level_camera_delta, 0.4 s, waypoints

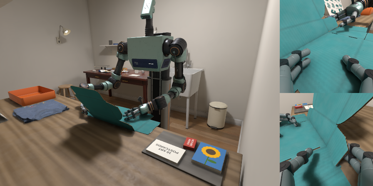R -322 392 915, 48 41 -77, -85 0 -53, 60, tips 0 -39 145, 12 40 147, -12 38 147. L -95 412 878, -95 30 -10, -7 11 99, 70, tips 0 44 145, 12 -43 147, -12 -43 147. Base. Camera 1230, -1 29 96, 100 2 0

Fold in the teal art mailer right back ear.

R540482521499469499499t500500500i500497500m500500500 L500511502504501497501t500500501i500500500m500501501 B500500500
